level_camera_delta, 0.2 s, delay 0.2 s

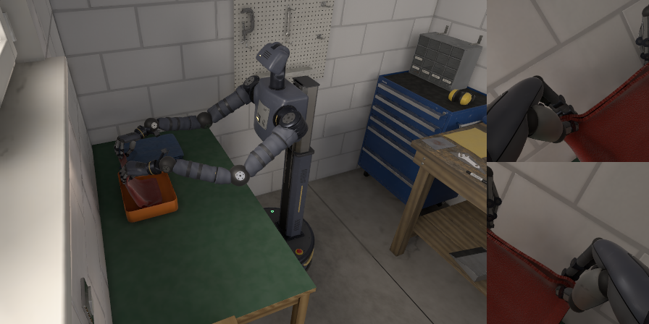R -589 963 1405, -37 79 -49, -63 -60 -50, 2, tips 16 29 124, 21 46 124, 5 46 125, -13 47 121, -28 49 109. L -518 962 1237, -61 79 9, 79 60 9, 0, tips 14 -35 125, 21 -50 126, 4 -50 125, -12 -46 122, -27 -49 109. Base. Camera 1333, 0 58 82, 100 -1 0

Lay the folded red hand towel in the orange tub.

R492523497499500501498t503532487i498484491m500492495r500501500l500500500 L492524497500500501499t505464483i498519491m500508496r500500500 B500500500
